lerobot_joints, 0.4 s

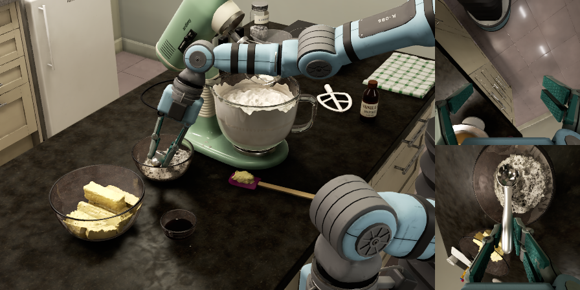R joints 47 37 36 39 -69 -92, 530 -508 89, 42 3 -91, -79 50 -35, 23. L joints 69 0 46 0 -115 0, 552 212 230, 0 0 -100, 0 100 0, 120. Torso joints 415. Camera 826 568 809, -31 -79 -53, -93 37 0
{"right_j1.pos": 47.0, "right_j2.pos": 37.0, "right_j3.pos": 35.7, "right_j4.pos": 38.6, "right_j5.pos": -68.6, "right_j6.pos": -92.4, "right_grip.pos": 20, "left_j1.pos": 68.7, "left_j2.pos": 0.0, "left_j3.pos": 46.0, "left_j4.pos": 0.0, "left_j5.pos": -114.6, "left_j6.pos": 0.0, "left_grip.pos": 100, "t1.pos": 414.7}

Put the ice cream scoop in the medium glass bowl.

{"right_j1.pos": 47.3, "right_j2.pos": 37.0, "right_j3.pos": 35.2, "right_j4.pos": 38.5, "right_j5.pos": -68.4, "right_j6.pos": -92.7, "right_grip.pos": 28, "left_j1.pos": 68.6, "left_j2.pos": 0.0, "left_j3.pos": 46.0, "left_j4.pos": 0.0, "left_j5.pos": -114.6, "left_j6.pos": 0.0, "left_grip.pos": 100, "t1.pos": 414.8}
